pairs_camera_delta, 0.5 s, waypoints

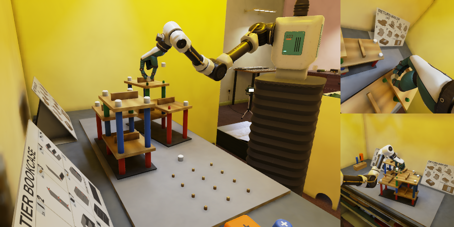R -98 -171 1056, -3 96 29, -93 -13 34, 13, tips 14 34 124, 23 61 125, 5 61 125, -10 43 56, -22 42 51. Base. Camera 450, 1 -96 -30

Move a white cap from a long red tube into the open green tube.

position x=-8 y=-3 z=+8 rotation rx=+0.0 ry=-0.3 rz=+0.9 grip=-12 thumb thumb_x=+2 thumb_y=+23 thumb_z=-9 index index_x=-2 index_y=-12 index_z=-4 middle middle_x=+0 middle_y=-11 middle_z=-5 ring ring_x=+0 ring_y=+0 ring_z=+0 little little_x=+0 little_y=+0 little_z=+0 | base forward=+0 left=+0 turn_left=+0.0
